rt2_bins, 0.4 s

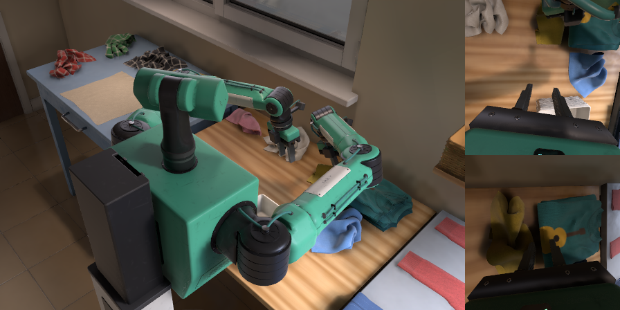R 724 -21 79, 15 -42 -89, 2 -90 43, 30. L 533 82 186, 13 -14 -98, -18 -98 11, 42. Base. Camera -388 -659 1114, 53 58 -62, 74 -68 0

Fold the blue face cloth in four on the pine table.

0 127 128 150 142 131 128 186 128 128 128 128 128 128 158 128 128 128
